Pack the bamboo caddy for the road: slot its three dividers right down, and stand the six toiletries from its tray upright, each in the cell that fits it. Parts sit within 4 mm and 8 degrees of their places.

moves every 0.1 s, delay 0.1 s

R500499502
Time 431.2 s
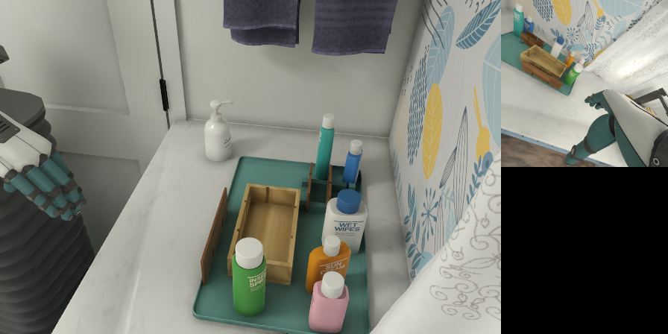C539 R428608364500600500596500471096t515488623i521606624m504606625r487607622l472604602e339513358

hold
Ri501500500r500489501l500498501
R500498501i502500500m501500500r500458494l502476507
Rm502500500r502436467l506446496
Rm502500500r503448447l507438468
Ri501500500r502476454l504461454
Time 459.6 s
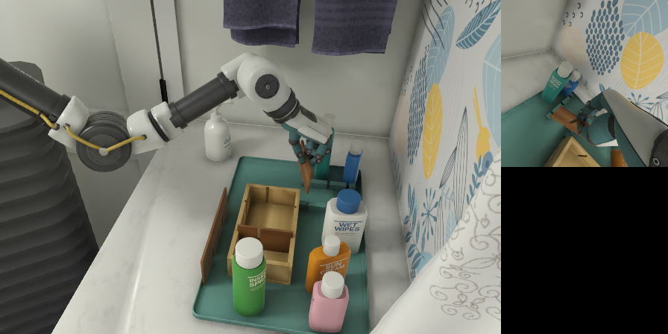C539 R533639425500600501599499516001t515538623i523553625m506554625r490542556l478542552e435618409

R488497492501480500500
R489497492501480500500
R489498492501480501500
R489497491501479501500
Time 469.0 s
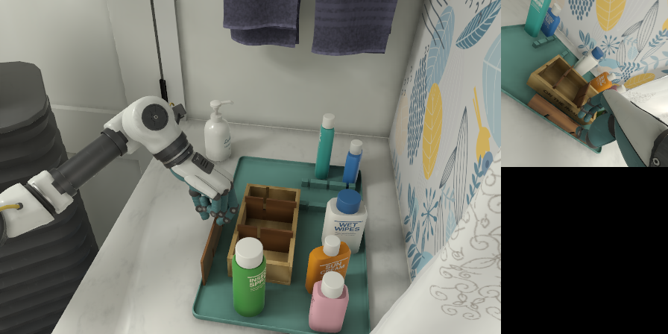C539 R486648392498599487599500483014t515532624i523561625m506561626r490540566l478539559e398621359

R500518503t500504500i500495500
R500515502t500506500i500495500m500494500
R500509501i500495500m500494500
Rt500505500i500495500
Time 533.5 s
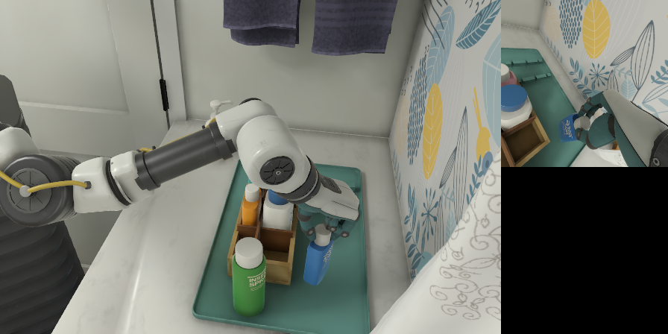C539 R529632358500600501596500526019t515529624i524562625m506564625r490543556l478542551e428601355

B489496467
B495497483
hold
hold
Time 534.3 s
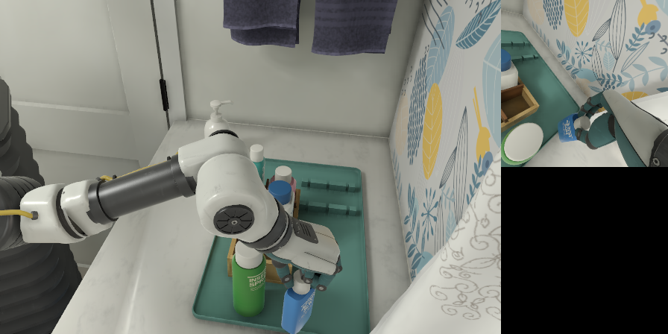C539 R523632344500600501598500520019t515529624i524562625m506564625r490543556l478542551e421601347

hold
hold
hold
R498490502
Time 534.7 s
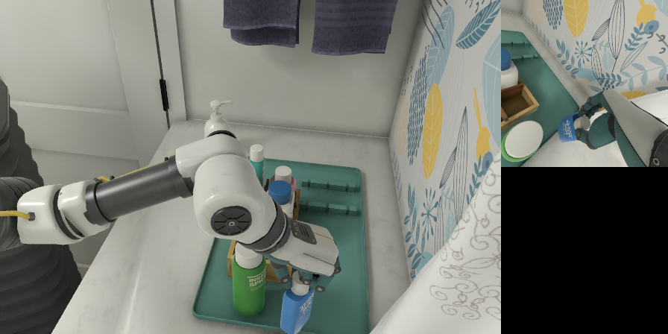C539 R523632344500600501598500520019t515529624i524562625m506564625r490543556l478542551e421601347

R498482504500499500500
R499471513500496500500
R500466526500493500500
R501472543500488500500
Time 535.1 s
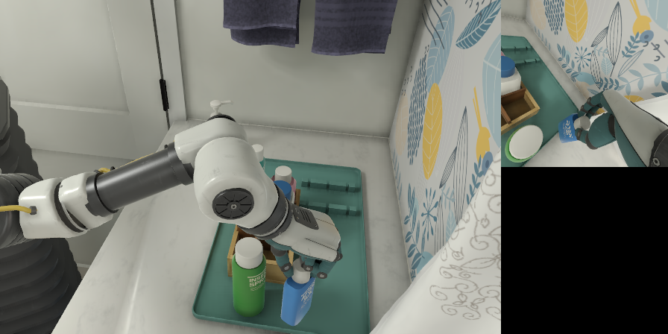C539 R523624348500600501597500525019t515529624i524562625m506564625r490543556l478542551e424599349

R498483555500484500500
R489494560500481500500
R478496556500480500500
R464498546500481500500
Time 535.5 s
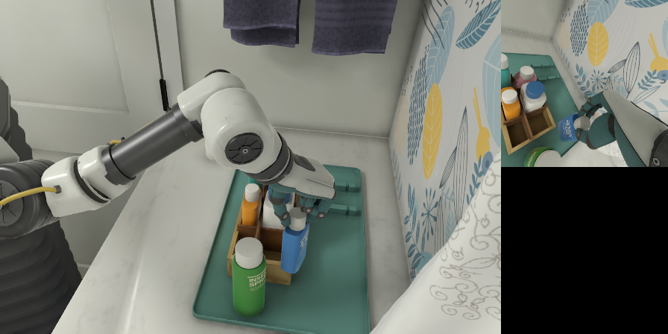C539 R520620370500600500589500546019t515529624i524562625m506564625r490543556l478542551e425603356

R455499537500482500500
R456501527500485500500
R465503520501489501500
R478504513501493501500
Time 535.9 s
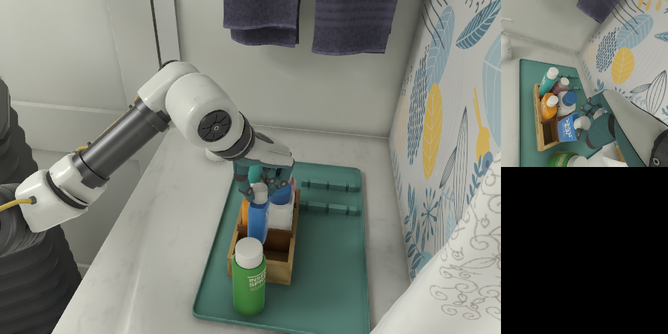C539 R505621381500600500577500564019t515529624i524562625m506564625r490543556l478542551e417607348

R488505508
hold
R498500501
hold
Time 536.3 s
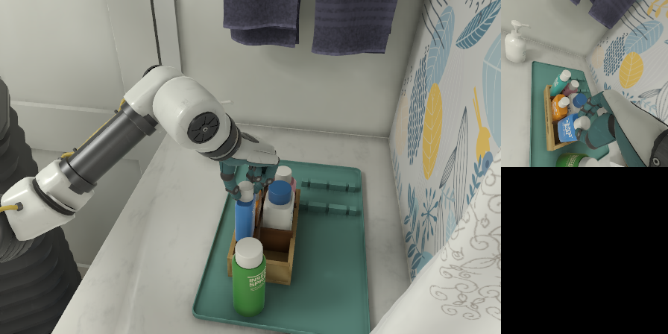C539 R502623383500600500575500566019t515529624i524562625m506564625r490543556l478542551e415607346

hold
hold
hold
hold
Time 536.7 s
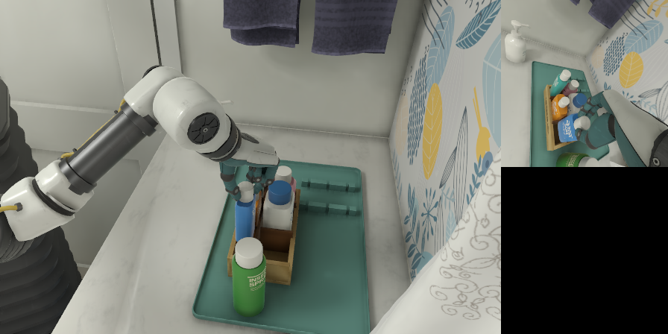C539 R502623383499600500575500566019t515529624i524562625m506564625r490543556l478542551e415607346

R500498500
hold
hold
hold
R497497500
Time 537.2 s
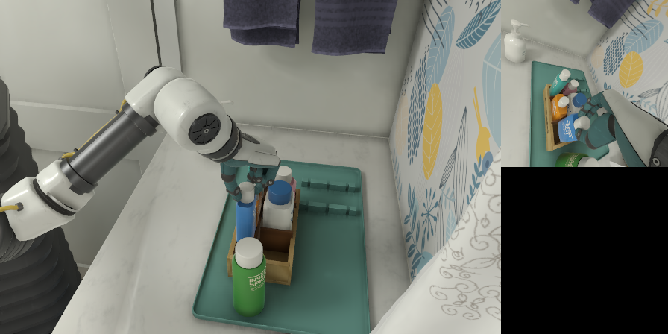C539 R502623383499600500575500566019t515529624i524562625m506564625r490543556l478542551e415607346

R495496500
R495498500
R497501501
R499506501
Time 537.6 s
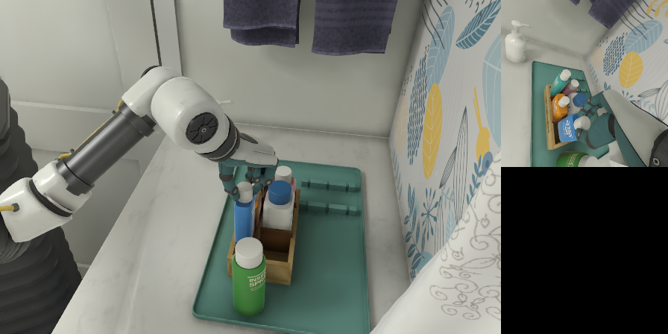C539 R501623383499600500575500566019t515529624i524562625m506564625r490543556l478542551e414607345

R499511501
R500515502
R501516502
R500518501
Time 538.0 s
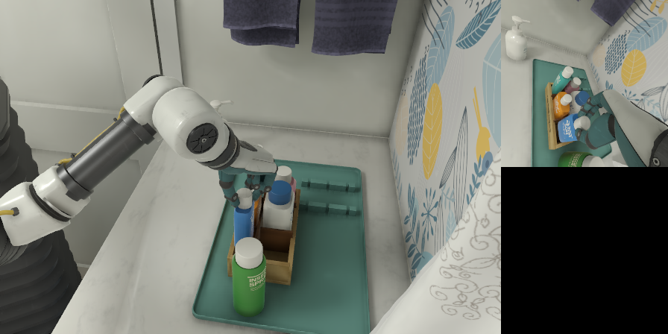C539 R501628383499600500575500566019t515529624i524562625m506564625r490543556l478542551e413610346

R499520500
R497523500
R497523500
R498517500
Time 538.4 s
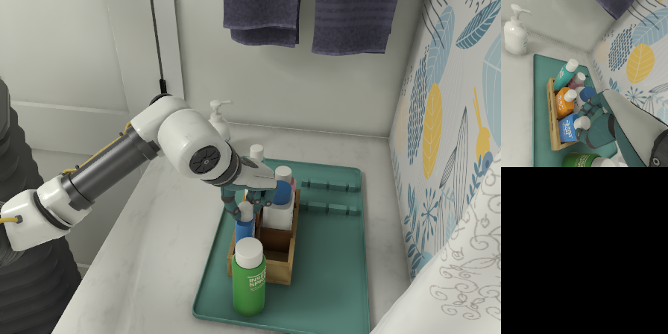C539 R501637383499600500575500566019t515529624i524562625m506564625r490543556l478542551e411613347

R499511501
R499505501
R499503501
R499501501
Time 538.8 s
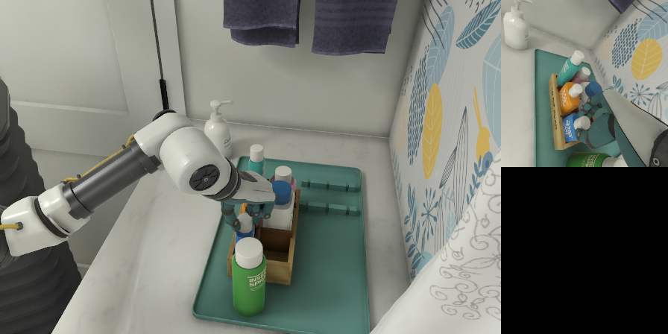C539 R501641383499600500575500566019t515529624i524562625m506564625r490543556l478542551e410614347

hold
hold
hold
Rt500506499i499498499m500497499
R498497500t501500500i500499500m500499500
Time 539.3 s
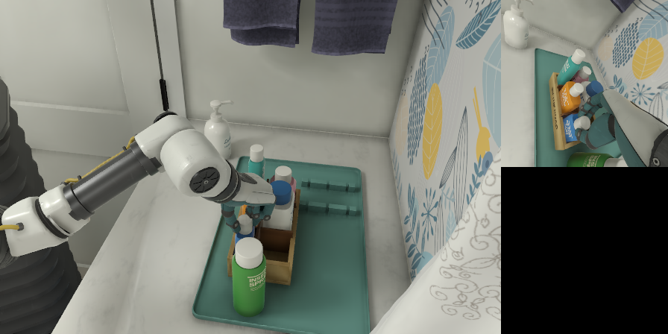C539 R501642383499600500575500566019t515529624i524562625m506564625r490543556l478542551e410615348

Rt500498500i500502500m500502500
R499495501t500496500i500504500m500504500
R499491501t500490500i500512500m500511500r500499502l500499501
R499483501t500484500i500518500m500516500r501497503l500499504
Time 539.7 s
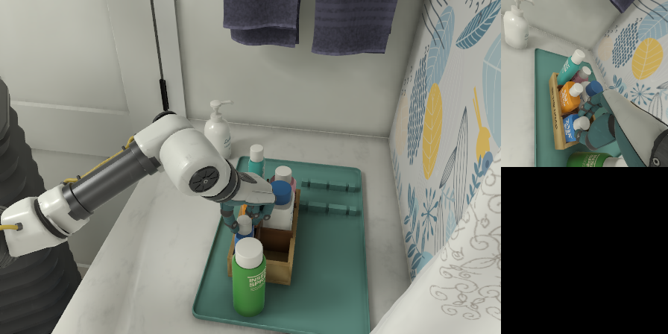C539 R501641383500600500575500566029t515524625i524567625m506569625r490543556l478541551e410614347

R499468497500499500500t500488500i500514500r500498506l500499503
R500456491500496500500r500499504l501499505
R501458473500490499500r500500503l501499504
R502470458500485499500r500500502l500500503
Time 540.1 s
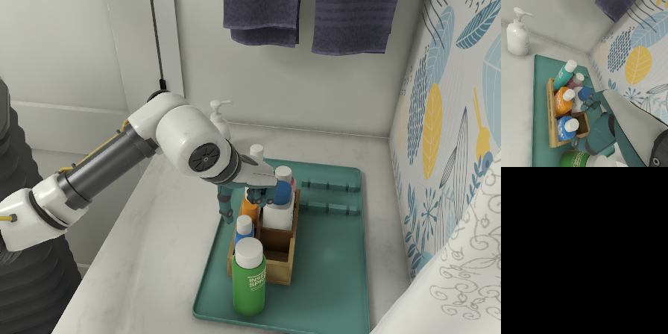C539 R502628379500600500572500570054t515512625i524581625m506582625r490540562l478540557e413606342

R503485451500483500500r500500502l500500502
R503495456500484500500r500500502
R501504470500488500500r500500502
R500506483500493500500r500500502l501500501
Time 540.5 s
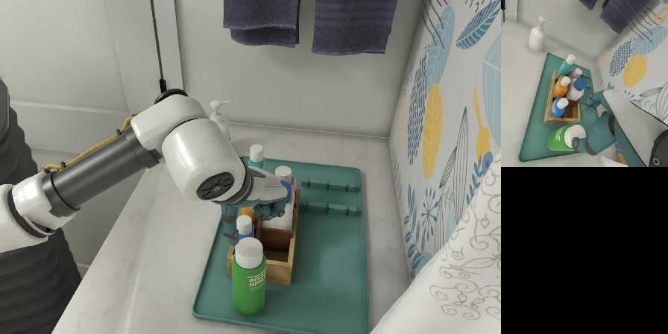C539 R503625361500600500556500583055t515512625i524581625m506582625r490540564l478540559e414596335

R499504494500497500500r500500502
Rl501499501
hold
hold
hold
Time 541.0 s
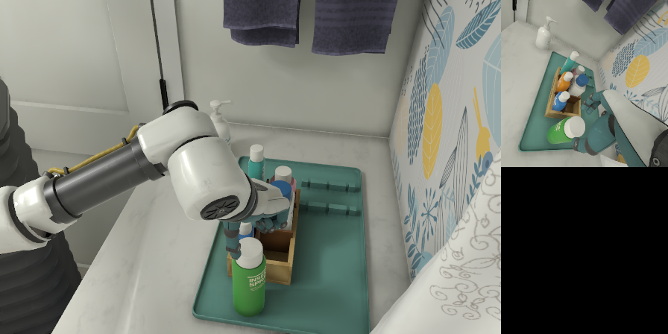C539 R503627360500600500553499585055t515512625i524581625m506582625r490540566l479539560e415596336

R499507500499499500500t500505500i500495500m500495500
R499515500
R499519500t500505500i500495500m500495500
R499516500t500504500i500495500m500495500
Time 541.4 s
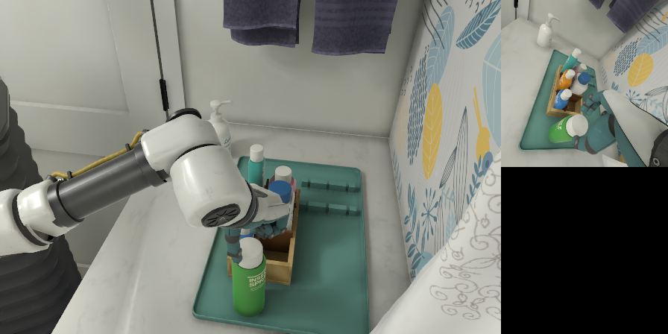C539 R503632359500600500553500585046t515516625i524577625m506577625r490540566l479539560e415598337

R499509501t500504500i500495500m500495500
R499503501t500504500i500495500m500495500
Rt500505500i500499500m500495500
Rt500502500m500499500
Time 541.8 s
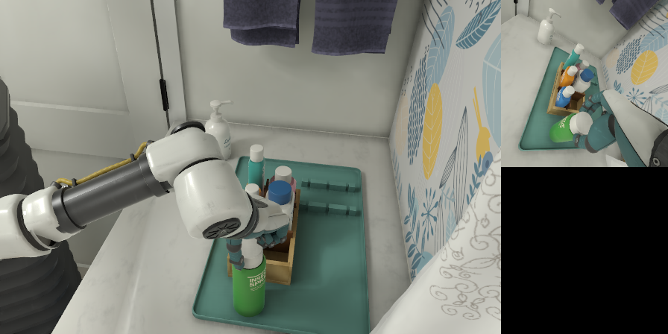C539 R504634359500600500553500585039t515519625i524573625m506573626r490540566l479539560e414599337

Rt501507499i499497500m500498499r500500499l500500499
Rt501511498i499495499m500496498r500500497l500500497
Rt501512497i499494499m500495498l501500497
Rt501513497i499493498m500493498r500500497
Ri499493499r500500497l501501497
hold
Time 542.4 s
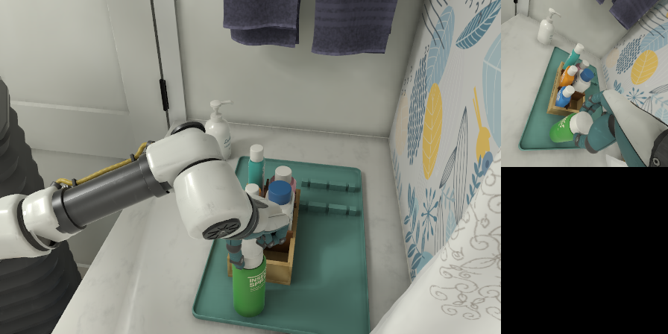C539 R504634359500600500553500585037t515520624i524572625m506572625r490540562l480539556e414599337

Rm500494499r500500497
R498495501r500500497l500500498
R498489501
R499478501t500512498r500501497l500500498
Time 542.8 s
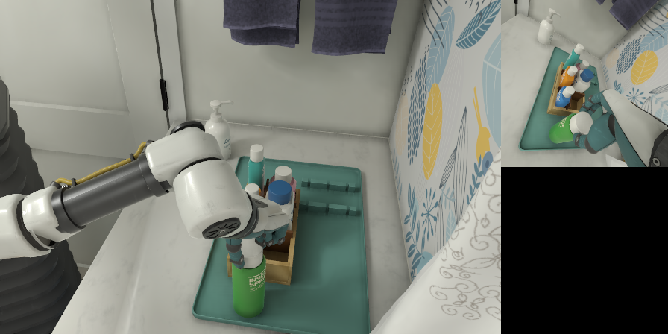C539 R503633359500600500553500585037t515520624i524572626m506572626r490540559l479540553e414598337

R499465501
R499452503
R500445505r499501499l500501499
R503442509
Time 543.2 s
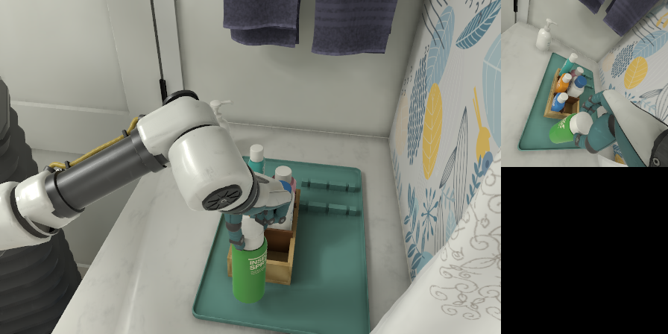C539 R504618360500600500553500585037t515520624i524572625m506572626r490541557l479540552e417593337

R506445514
R512454524r500502499l500501499
R518468535
R521489542
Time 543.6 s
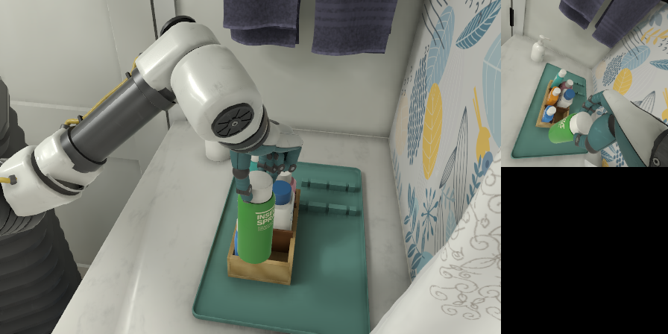C539 R508601368500600500553500585037t515520624i524572625m506572626r490543556l478541551e428590349

R520511541
R514525530
R507528516
R501522505
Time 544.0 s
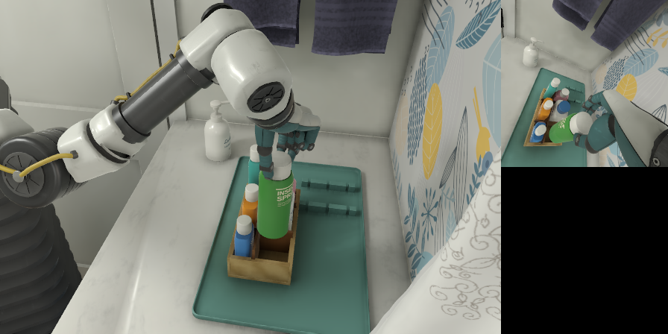C539 R515608380500600500553501585037t515520624i524572625m506572626r490543556l478542551e433594362

R498514501
R498506501
hold
hold
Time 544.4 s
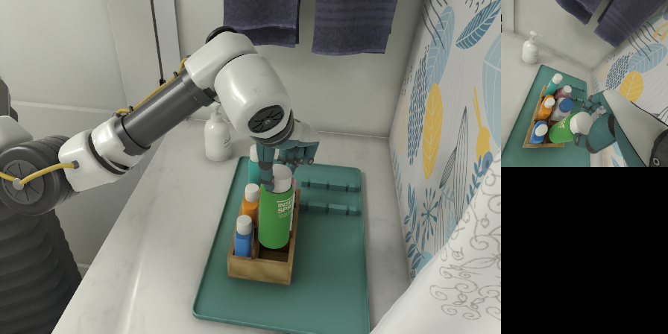C539 R515613380500600500553500585037t515520624i524572625m506572626r490543556l478542551e432596362

hold
hold
hold
hold
hold
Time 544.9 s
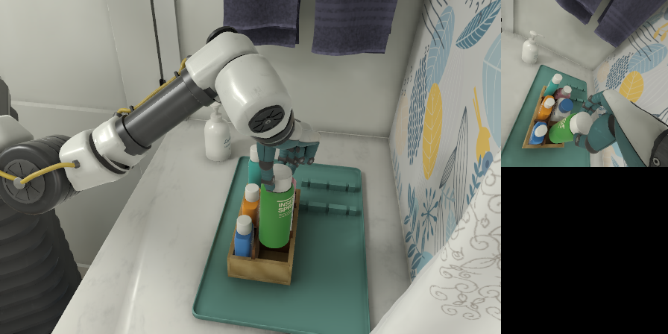C539 R515613380500600500553500585037t515520624i524572625m506572626r490543556l478542551e432596362

hold
R497497501
hold
hold
hold
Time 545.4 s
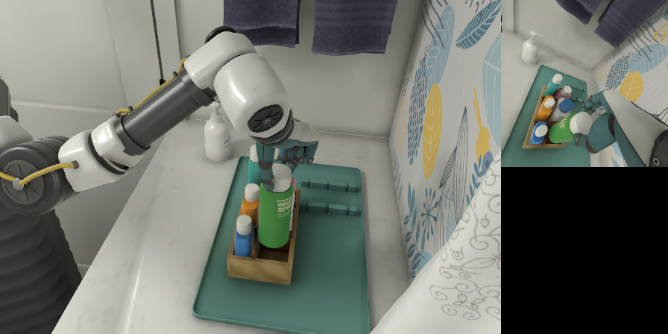C539 R515613381500600500553500585037t515520624i524572625m506572626r490543556l478542551e432596362

R498498500
R499500499501500499500
R499505499
R498511500
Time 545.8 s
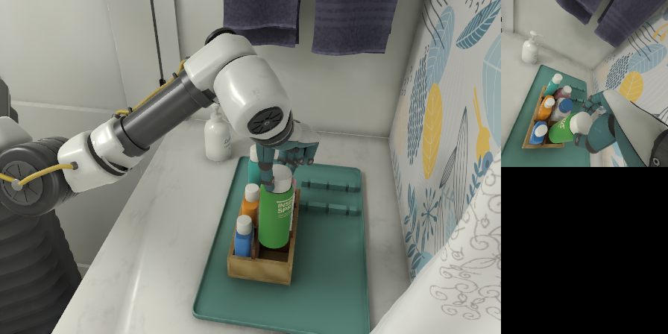C539 R515614380501600501553499585037t515520624i524572625m506572626r490543556l478542551e431597361

R497514502
R496515503
R497518502
R498520501
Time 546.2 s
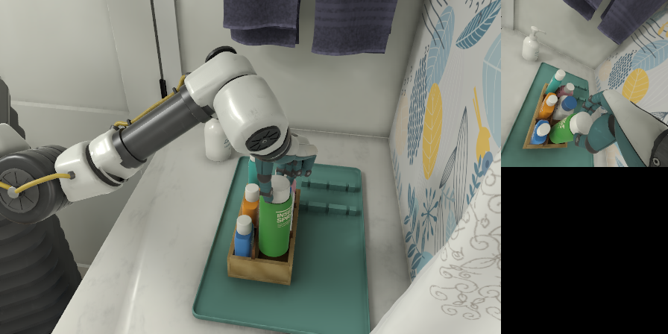C539 R515621381501600501553499585037t515520624i524572625m506572626r490543556l478542551e429600360

R499523500
R499522499
R498517499
R498510500500500499500
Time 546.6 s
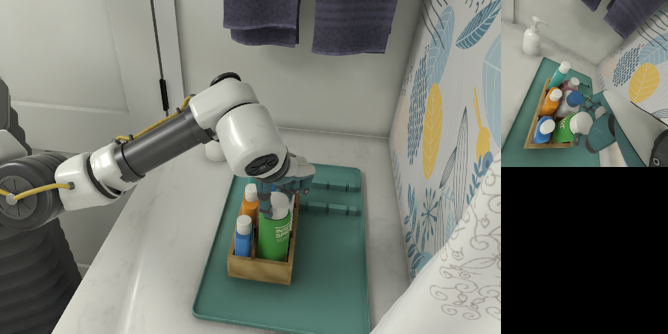C539 R515630380501600501553499585037t515520624i524572625m506572626r490543556l478542551e427603360

R498505501
R498503501
hold
hold
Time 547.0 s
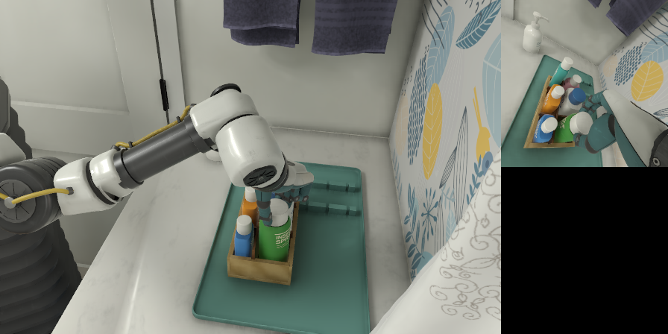C539 R515632380501600501553499585037t515520624i524572625m506572626r490543556l478542551e427604360

hold
R499498501t501506499i500497499m500497499
Rt499500500i500499500m500499500
R498497501t500498500i500502500m500502500
Rt500496500i500505500m500505500
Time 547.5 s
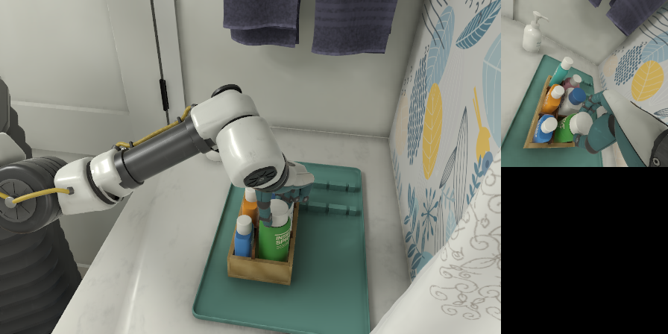C539 R515632380501600501553499585040t514518624i524573626m506573626r490543556l478542551e427604360

Rt500490500i500512500m500512500r500499502l500499501
Rt501488500i500513500m500513500r500497503l501497503
Rt501492500i500509500r500499505l501498505
Rm500504500r500499503
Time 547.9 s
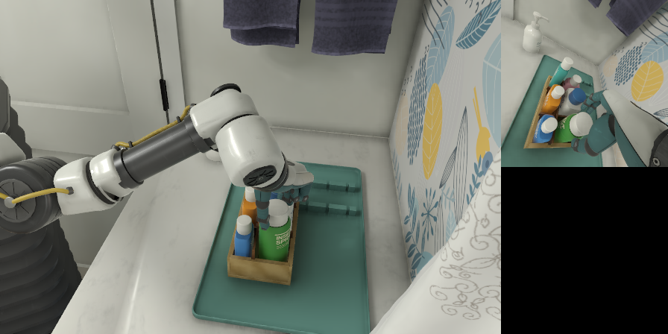C539 R515632380501600501553499585063t515507624i524586626m506586626r490541559l479539554e427604360

Rr500500502
Rr500501504l500501503
Rt500501500r500500504
Rl500500503
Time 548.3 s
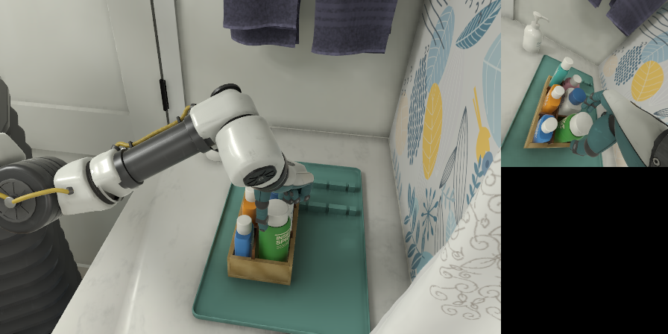C539 R515632380501600501553499585064t515507624i524586626m506587626r490542563l478540557e427604360

R498495500
R498491500r500499501
R495483501r500499501
R490474502
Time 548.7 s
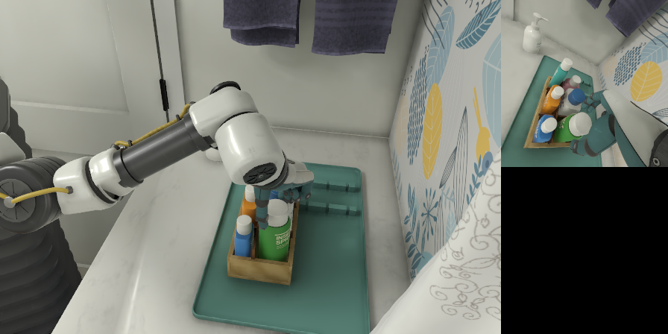C539 R515630380501600501553499585064t515507624i524586626m506587626r490540565l478539559e427603360

R479470501r500500501
R465472501
R455478502
R455482503
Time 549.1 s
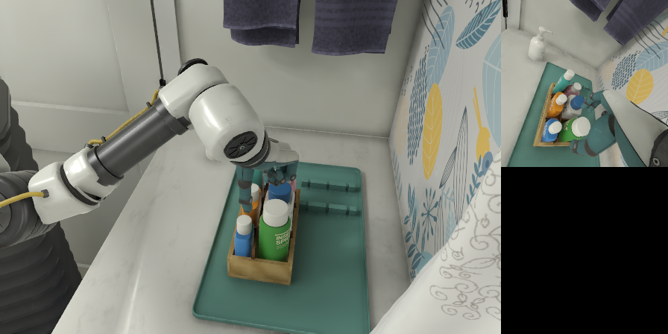C539 R504620380502600500553499585064t515508624i524586626m506587626r490540566l478539559e420603347

R463486504
R474490504
R485495503
hold
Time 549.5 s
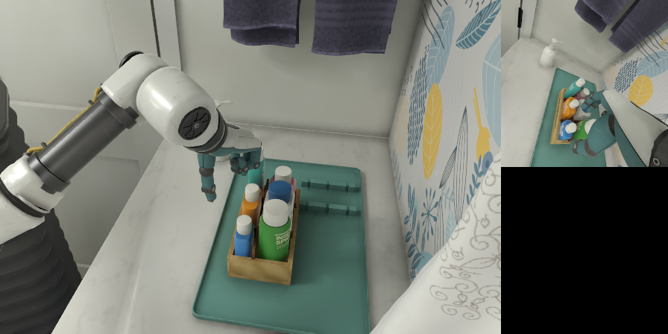C539 R493616381502600500553499585064t515508624i524586626m506587626r490540566l478539559e412597333

R498499501
hold
hold
R499498501
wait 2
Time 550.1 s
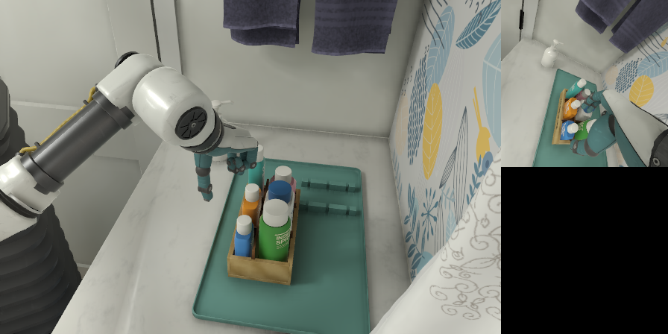C539 R492616381501600501553499585064t515508624i524586626m506587626r490540566l478539559e411596333

R500498502
hold
hold
hold
hold
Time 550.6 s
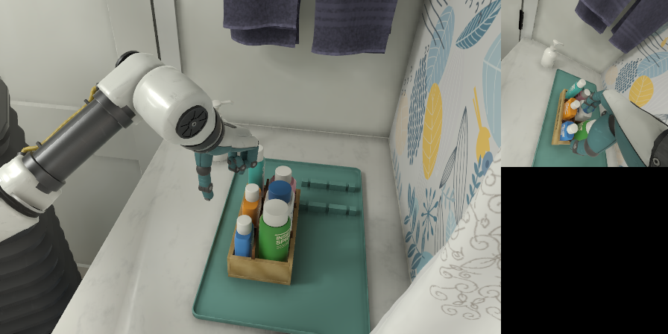C539 R493616382502600501553499585064t515508624i524586626m506587626r490540566l478539559e412596333

hold
hold
hold
hold
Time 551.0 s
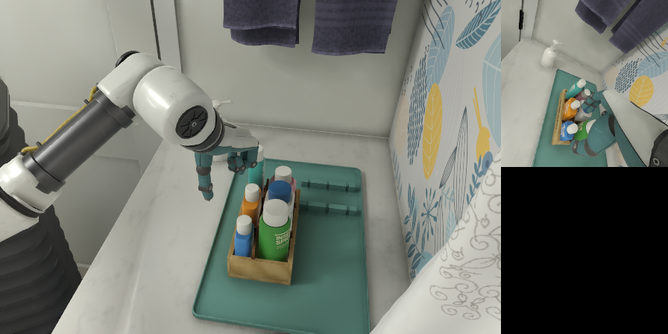C539 R493616382501600501553499585064t515508624i524586626m506587626r490540566l478539559e412596333

hold
hold
hold
hold
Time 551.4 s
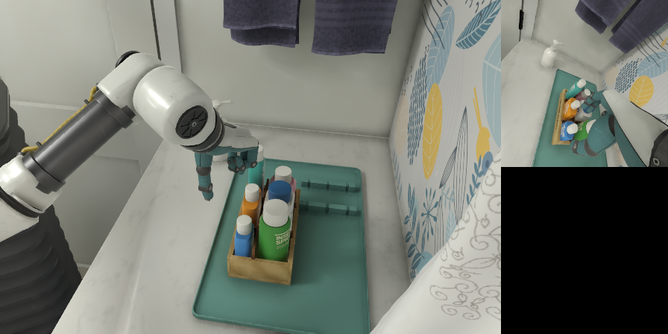C539 R493616382501600501553499585064t515508624i524586626m506587626r490540566l478539559e412596333

done
